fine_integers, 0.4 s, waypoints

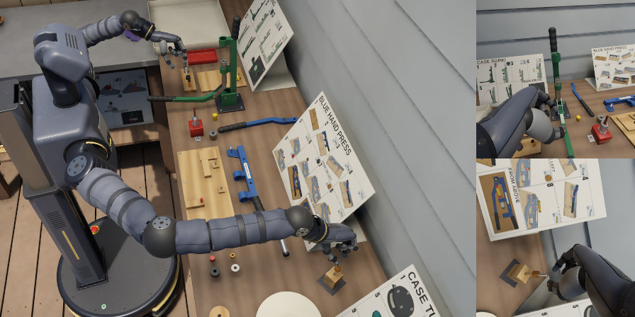R 655 -604 143, 18 -47 -87, 93 37 0, 8, tips 15 30 124, 16 63 124, 6 44 74, -10 40 65, -21 39 59. L 423 267 210, 18 -56 -81, -98 -4 -19, 18, tips 15 -22 125, 15 -67 126, 6 -43 74, -10 -40 66, -22 -39 59. Base. Camera 217 -1043 1172, 21 62 -75, 95 -31 1
65475,-60434,14297,15032,22200,-4068,782,1497,3047,12370,1570,6298,12449,623,4360,7408,-958,4043,6550,-2124,3906,5922,42253,26711,21044,19199,-19628,8029,1822,1513,-2178,12479,1548,-6703,12574,589,-4298,7415,-991,-4015,6609,-2166,-3899,5927,0,0,0

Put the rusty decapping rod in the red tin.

65454,-60528,14280,15047,22216,-4067,309,1494,3131,12420,1550,6262,12497,630,4360,7427,-953,4040,6621,-2112,3930,5985,42666,19713,18685,13602,-25225,4983,63,1526,-2989,12358,1560,-6003,12450,590,-4398,7415,-991,-4015,6508,-2146,-3900,5916,2,3,3
